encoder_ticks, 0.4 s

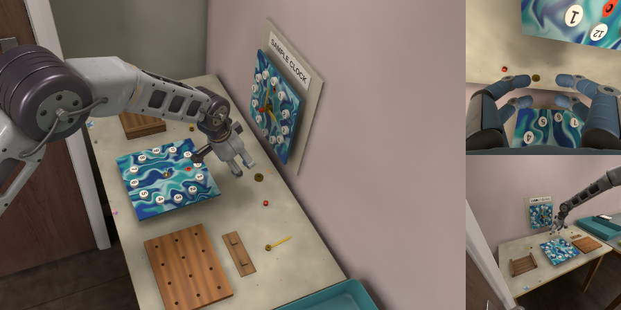R joints -21 45 84 -6 28 -76, 995 253 891, 38 9 -92, -21 98 1, 34, tips 19 -25 131, 18 25 130, -18 25 131, -18 -25 130. Torso joints 371. Base. Camera 630 -412 1723, 32 60 -73, 91 -40 7
1810,2554,3005,1975,2372,1181,34,19,-25,131,18,25,130,-18,25,131,-18,-25,130,371,0,0,2048

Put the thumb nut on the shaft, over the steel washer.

1834,2676,2818,1994,2430,1145,34,19,-25,131,18,25,130,-18,25,131,-18,-24,130,371,0,0,2048
